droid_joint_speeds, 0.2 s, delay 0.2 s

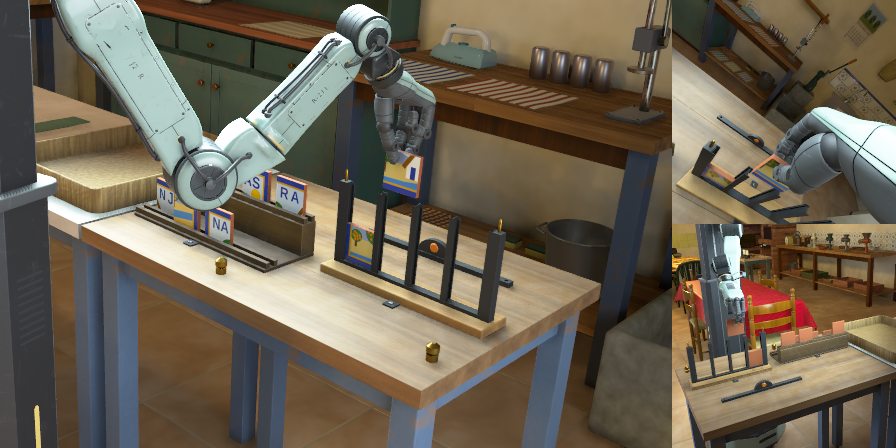R joints 37 24 113 13 -98 -18, 580 -300 264, 3 -5 -100, 97 -23 4, 3, tips 20 43 148, 31 65 150, 9 66 150, -14 52 68. Torso joints 712. Base. Camera -867 -949 718, 83 44 -35, 49 -87 7

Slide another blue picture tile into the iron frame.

[0.01, -0.13, 0.02, 0.01, 0.20, 0.01, 1.00, 0.006, 0.003, 0.002, -0.003, -0.006, -0.001, 0.000, 0.000, 0.000, 0.000, 0.000, 0.000, 0.000, 0.000, 0.000, 0.00]
